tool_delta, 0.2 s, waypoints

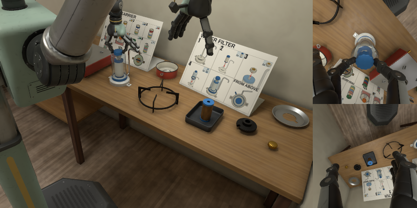R 123 319 755, 0 100 0, -63 0 78, 126, tips 0 -75 145, 23 74 147, 0 74 147, -23 74 147. L -177 580 1225, 1 100 1, -100 1 -1, 39, tips 0 29 145, 23 -102 130, 0 -28 147, -23 -103 129. Base. Camera 1550, 2 60 80, 100 -4 0

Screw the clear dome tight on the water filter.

R500500500 L499500501500500524482t500474489i500506505m500540480r500506505 B500500500
